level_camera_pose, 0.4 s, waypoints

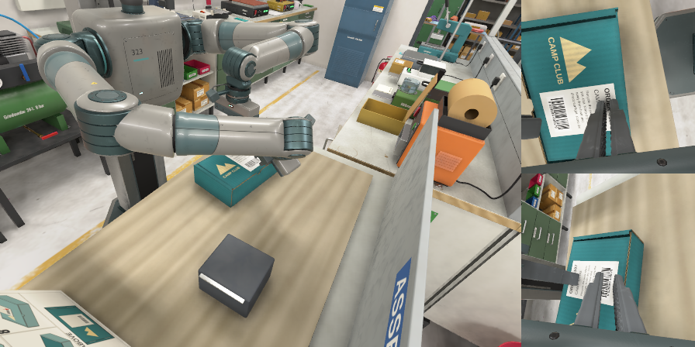R 59 468 629, -17 72 67, 64 60 -48, 16. L -26 490 698, 0 100 0, -79 0 61, 7. Base. Camera 584, 8 64 76, 99 -12 0
R515617407483572567564560452016 L494623425500600500421500561007 B500500500

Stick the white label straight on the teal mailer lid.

R507610395484583553569548446016 L497620422500600500421500561008
